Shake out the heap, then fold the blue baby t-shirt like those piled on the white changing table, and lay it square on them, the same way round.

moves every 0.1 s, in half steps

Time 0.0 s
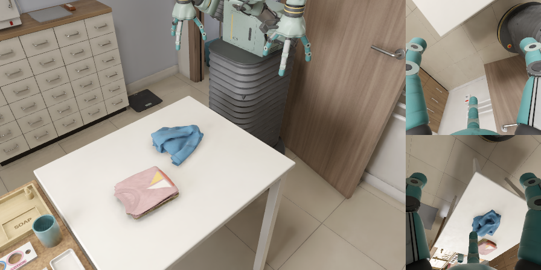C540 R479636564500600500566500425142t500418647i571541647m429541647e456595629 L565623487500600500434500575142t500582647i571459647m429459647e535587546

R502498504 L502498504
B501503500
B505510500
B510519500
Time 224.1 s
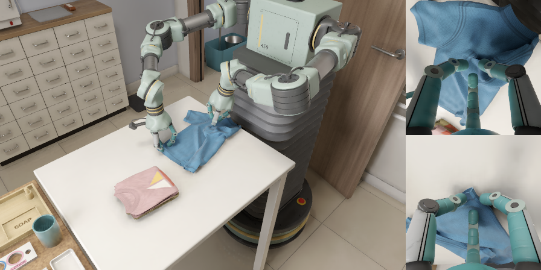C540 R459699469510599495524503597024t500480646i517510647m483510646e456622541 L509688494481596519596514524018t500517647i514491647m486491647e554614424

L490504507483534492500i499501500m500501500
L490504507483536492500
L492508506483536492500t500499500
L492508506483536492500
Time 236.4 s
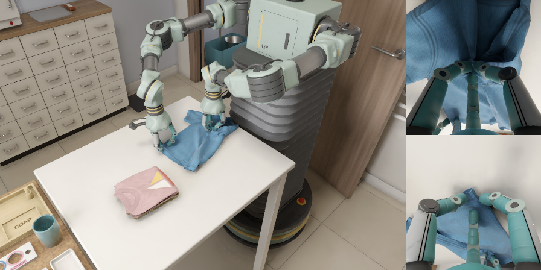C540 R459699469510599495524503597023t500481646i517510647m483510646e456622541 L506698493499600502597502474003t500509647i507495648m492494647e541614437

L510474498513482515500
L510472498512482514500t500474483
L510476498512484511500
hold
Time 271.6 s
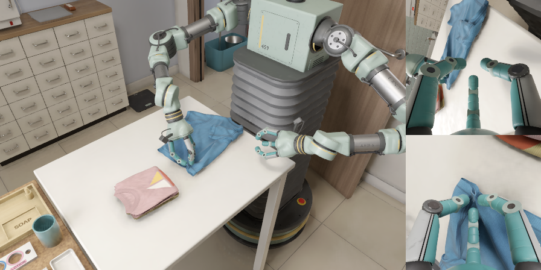C540 R483696445528586458452550572016t500484647i514508647m486508647e459631539 L547684454437551559578545544026t500521647i518489646m481489647e653640419

R491480516 L481478515480500484500
R485478519500498500500 L477478519478500479500
R482478522501498501500 L474476522477502478500
R473478526503492503500 L470476526477502475500
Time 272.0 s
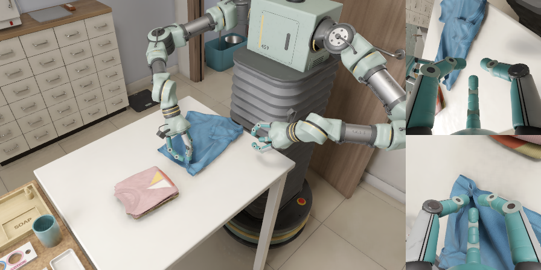C540 R481693448528587459451550572016t500484647i514508647m486508647e457629541 L543681456444564552583542538026t500521647i518489646m481489647e647639416

R463478534504486504500 L467476529475500474500
R449478540507478507500 L462476535472500471500
R441478546509474508500 L459478538472500471500
R436484547510472510500 L457482540474500470500
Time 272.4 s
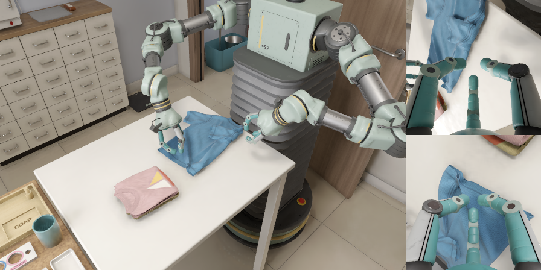C540 R473690455530589466441545567016t500484647i514508647m486508647e455625544 L538678461455579541589534531026t500521647i518489646m481489647e631640411

R438488549510474510500 L460486540474500470500
R441494546509476508500 L463490537475502471500
R443496546506480508500 L466492537475502474500
R448500544506484508500 L469494534477502475500
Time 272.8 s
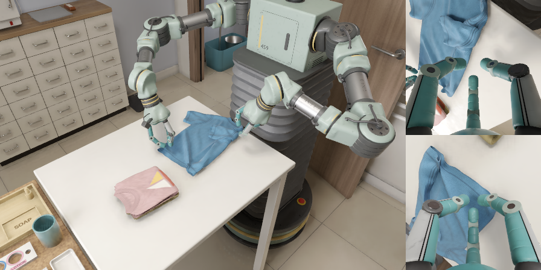C540 R463689462529592474431539561016t500484647i514508647m486508647e454621546 L532677467469590529594524526026t500521647i518489646m481489647e607637407

R452500543504486507500 L471496531479500478500
R456502538504488507500 L474496528481500479500
R460504537504490504500 L478498526484502482500
R474502525 L485496519490502488500
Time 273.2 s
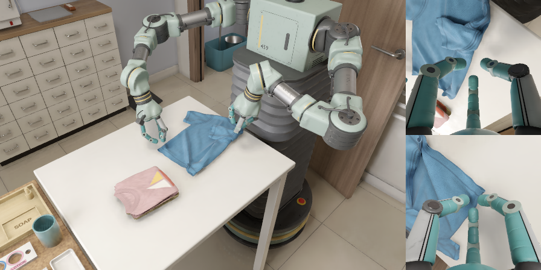C540 R456690468528593478426536557016t500484647i514508647m486508647e453619549 L528677471478596520596517523026t500521647i518489646m481489647e588630409

hold
hold
L504498501
hold
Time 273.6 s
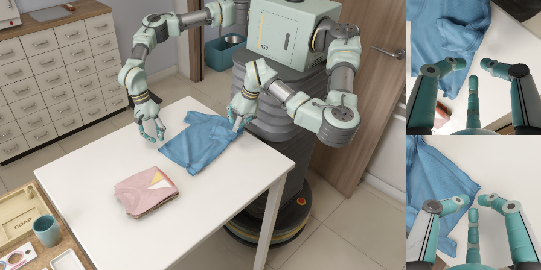C540 R455690470528594479425535557016t500484647i514508647m486508647e453619550 L527677472481597518596515522026t500521647i518489646m481489647e584628410

hold
hold
R501498501500498503500t500496500i504502500m497502500 L491500513497500497500
R503500500t500492500i507504500m493504500 L481502523496498496500
R504500498502496504500 L471504533494498495500
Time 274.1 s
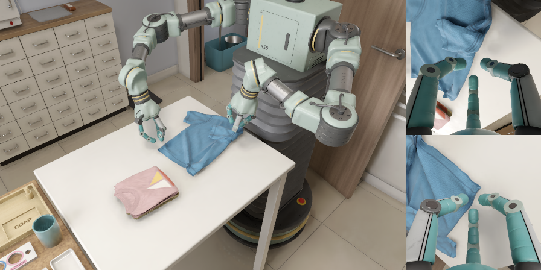C540 R455690470527594480425534556022t500480647i516510647m484509647e453619549 L526678473482597517596514522026t500521647i518489646m481489647e581628410

R504500498503496503500 L469504536493498493500
R504500498503496503500 L465504541493498493500
R504500498503496503500i501500500 L462506544491498495500e422496537
R504500498503494506500 L458508548491498495500e418498544
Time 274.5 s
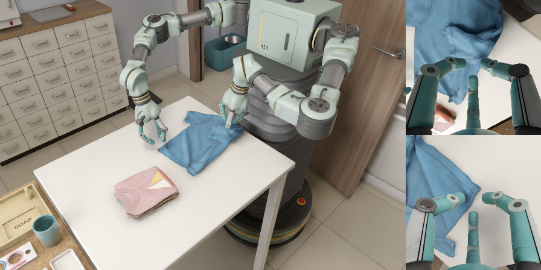C540 R455691469527595482423532555032t500476647i520512647m479512647e453618548 L520679479485598513597511523026t500521647i518489646m481489647e569626415

R504500498503494506500 L454510552491500492500e413500552
R506500497503494506500 L450510557491500492500
R506502497503494506500 L445510561491500492500
R504502496504492507500 L443512567490500493500
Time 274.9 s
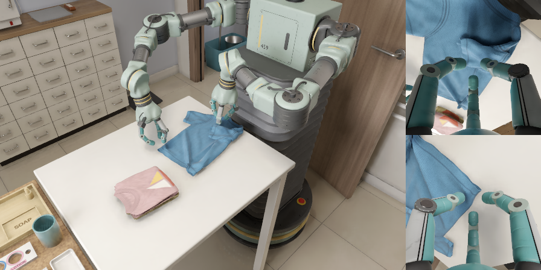C540 R455691469524596484420529553032t500476647i521512647m479512647e454618545 L512681488490599507597508523026t500521647i518489646m481489647e555625425

R504502496505492510500 L440512570491500495500
R506502497505490510500 L437514573491500495500e418502582
R507502496505490510500 L436514574491502495500e421506590
R507504496505490510500 L436514574491504495500e427508593
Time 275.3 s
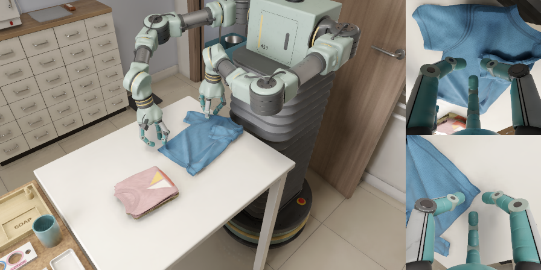C540 R455692468520597488416524549032t500476647i521512647m479512647e455617542 L502684500494600502597506523026t500521647i518489646m481489647e541624438

R507504496506490511500 L437514573491504497500e435508593
R507504496506490511500 L439516569493504499500e446512587
R507504496505490510500 L444518566496504499500e453516585
R507506496505492510500 L450520560496502499500e463520578
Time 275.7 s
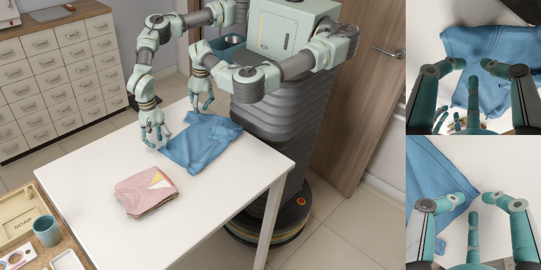C540 R456694467515599492412517545032t500476647i521512647m479512647e456616539 L492687512496600498598504520026t500521647i518489646m481489647e531625454

R507508496503492508500 L454522555
R505510494503494508500 L456524550
R505512494502494507500 L462528544
R506514497503496506500 L471532533
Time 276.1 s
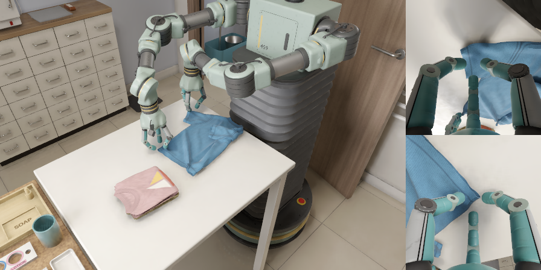C540 R456696466511599495410512542032t500476647i521512647m479512647e457616536 L484691521497600496598504520026t500521647i518489646m481489647e526628466

R504516498 L482534522
R504518498501498501500 L492538512
R503518500 L497538506
R504512501 L500528503
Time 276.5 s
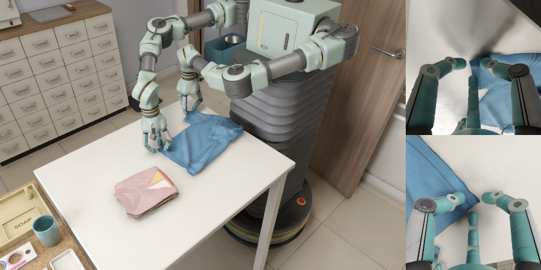C540 R456699466510599496409511540032t500476647i521512647m479512647e458618535 L481698524497600496598504520026t500521647i518489646m481489647e526633471

hold
hold
hold
R506502500503500508500t500504500i496498500m504498500 L504500498t500497500i497502500m504502500
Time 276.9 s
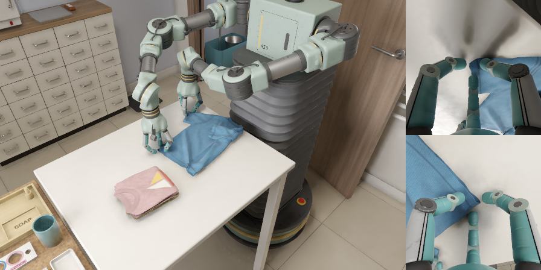C540 R456699466510599496409511540032t500476647i521512647m479512647e458618535 L481699524496600496598504519026t500520646i518489646m481489647e526634471

R507502498506500517500t500505500 Lt500496500i496502500
R508502497506500517500t500505500i496498500m504498500 Li496502500m505503499
Rt500505500i496498500m504498500 Lt500496501i496502500m505503500
R504500498502500504500t500505500i496498500m504498500 Li496503500m504503500
